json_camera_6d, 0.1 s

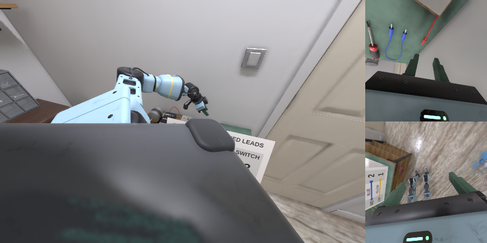R 371 291 47, 0 74 67, 31 63 -71, 110. L 157 -66 803, 54 49 68, -4 -80 60, 37. Base. Head 72 42. Camera 609, 0 -74 -67
{"right": {"position": [0.371, 0.291, 0.047], "rotation": [0.951, -0.210, 0.228, 0.310, 0.634, -0.708], "gripper": 0.110}, "left": {"position": [0.157, -0.066, 0.803], "rotation": [-0.841, 0.350, 0.411, -0.038, -0.798, 0.602], "gripper": 0.037}, "base": [0.000, 0.000, 0.000], "head": [1.256, 0.731]}

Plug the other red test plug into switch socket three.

{"right": {"position": [0.371, 0.291, 0.047], "rotation": [0.951, -0.210, 0.229, 0.310, 0.634, -0.708], "gripper": 0.110}, "left": {"position": [0.171, -0.042, 0.827], "rotation": [-0.784, 0.524, 0.333, -0.188, -0.712, 0.677], "gripper": 0.037}, "base": [0.000, 0.000, 0.000], "head": [1.255, 0.731]}
